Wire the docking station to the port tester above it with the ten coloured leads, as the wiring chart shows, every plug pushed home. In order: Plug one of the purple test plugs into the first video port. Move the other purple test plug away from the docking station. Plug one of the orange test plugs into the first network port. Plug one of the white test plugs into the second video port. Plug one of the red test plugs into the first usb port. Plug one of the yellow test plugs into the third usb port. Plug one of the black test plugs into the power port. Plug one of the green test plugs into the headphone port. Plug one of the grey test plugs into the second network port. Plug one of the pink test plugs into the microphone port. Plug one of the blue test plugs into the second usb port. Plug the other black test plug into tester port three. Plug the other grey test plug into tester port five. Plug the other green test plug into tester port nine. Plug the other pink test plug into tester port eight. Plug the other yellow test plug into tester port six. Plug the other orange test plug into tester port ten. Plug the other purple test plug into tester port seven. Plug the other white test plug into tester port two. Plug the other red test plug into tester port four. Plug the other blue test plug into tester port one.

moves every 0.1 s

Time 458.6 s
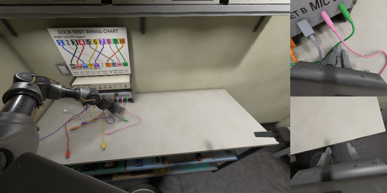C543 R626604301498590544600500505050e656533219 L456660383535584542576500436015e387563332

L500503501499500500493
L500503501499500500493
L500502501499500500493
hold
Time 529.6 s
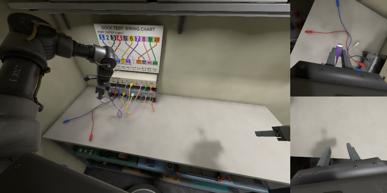C543 R626603301498590543600500505050e655533218 L425618372462592498495500600019e414522339

L483535487500500499500
L484535486
L488534483e489517501
L492533480
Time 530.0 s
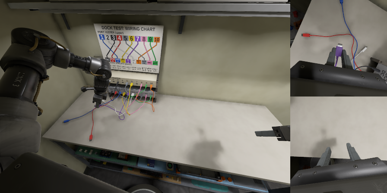C543 R626603301498590543600500505050e656533218 L419633366463593498495500600019e408530339

L496532476e489523501
L499532473e488530501
L499530474
L499526477
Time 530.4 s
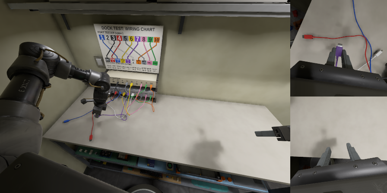C543 R626603301498590543600500505050e656533218 L418647356462593498495500600019e404541340

L500520482
L501513487
L501507493
L500503497
